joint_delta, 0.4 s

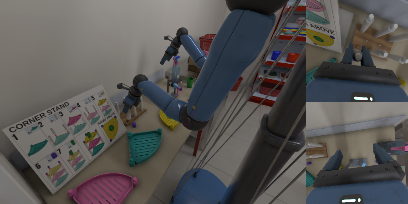R joints 19 16 111 11 -98 162, 582 -347 1125, 50 3 -86, 5 -100 0, 94. L joints -16 7 93 -11 -74 -155, 568 116 962, 47 6 -88, 13 -99 0, 26. Torso joints 831. Base. Camera 55 606 1460, 47 -70 -54, -83 -56 0

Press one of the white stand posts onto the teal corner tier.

R500500499500501500500 L506376660468448571474 B500500500
